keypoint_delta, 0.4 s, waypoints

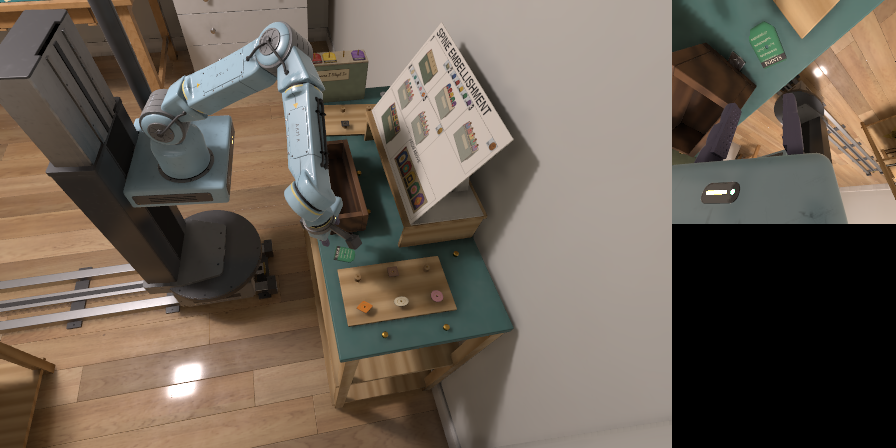R 5 773 468, 18 98 7, -38 13 -91, 52. Base. Camera 1670, 3 83 55, 100 -4 0

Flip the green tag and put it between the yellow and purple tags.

R535559503462513485489494476 B500500500
